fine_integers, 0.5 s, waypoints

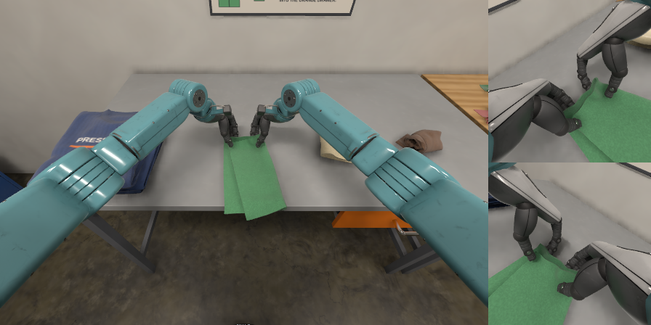R 666 -40 850, -20 27 -94, 96 24 -14, 30, tips 15 27 125, 22 68 127, 4 76 125. L 666 40 849, -21 -27 -94, -96 24 14, 27, tips 15 -30 125, 22 -70 127, 4 -76 125. Base. Head 0 49. Camera 168 0 1307, 66 0 -75, 0 -100 0
66627,-3962,85031,-17572,-21905,-1202,2976,1478,2730,12451,2183,6806,12658,448,7606,12499,66607,4042,84888,17532,-21911,1128,2735,1549,-3042,12455,2185,-6978,12697,400,-7574,12516,0,0,0,14,8498

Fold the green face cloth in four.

67612,-3726,84103,-17834,-22928,-3390,5598,1508,1111,12468,2114,8253,12540,451,8193,12572,67586,3776,84058,17780,-22986,3379,5622,1557,-1116,12471,2073,-8228,12571,415,-8185,12550,0,-11,0,17,8497
